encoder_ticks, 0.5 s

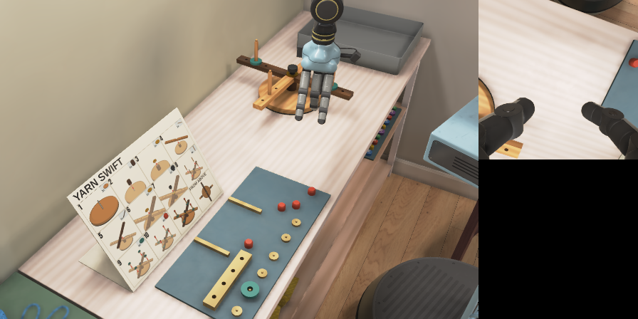R joints 5 28 25 126 -24 31 -83, 551 149 209, 0 0 -100, -53 85 0, 54, tips 0 -40 176, 30 123 159, 0 38 178, -30 124 157. Torso joints 580. Base. Camera -171 1125 1006, 55 -52 -65, -69 -73 -1
2102,2366,2338,3481,1776,2396,1104,54,0,-40,176,30,123,159,0,38,178,-30,124,157,580,0,0,2048

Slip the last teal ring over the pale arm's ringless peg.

1929,2390,2319,3491,1754,2360,1269,55,0,-41,176,30,125,156,0,38,178,-30,124,158,580,0,0,2048
